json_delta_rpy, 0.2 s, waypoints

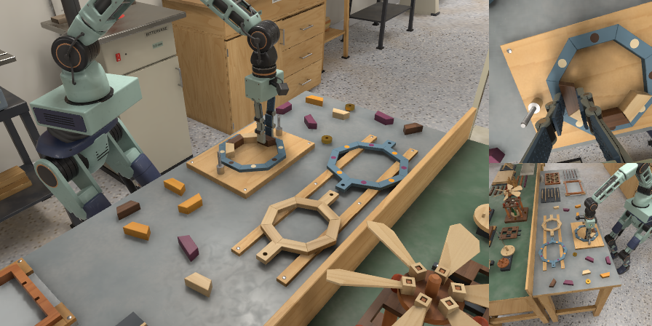R 592 64 53, -1 -1 -100, -33 -94 1, 23. Base. Camera 973 -901 662, -35 75 -56, 92 39 -5

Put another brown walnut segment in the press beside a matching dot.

{"arm": {"position": {"x": 0.1, "y": 0.7, "z": 0.2}, "grip": 0.25}}
